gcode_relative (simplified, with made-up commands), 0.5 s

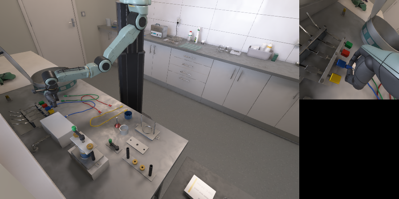R 261 -660 38, 24 6 -97, -88 -41 -25, 0, tips 20 44 127, 25 68 130, 8 54 76, -13 52 67. Base. Camera 1232 -341 745, -74 32 -59, 35 94 7

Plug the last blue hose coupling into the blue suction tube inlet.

G91 G1 X6.4 Y-5.1 Z1.0 A0.0 B-0.2 C1.8 S0.0
M100 (thumb) -1.4 0.4 -1.2
M100 (index) 0.3 0.3 1.0
M100 (base) -0.1 0.0 0.0
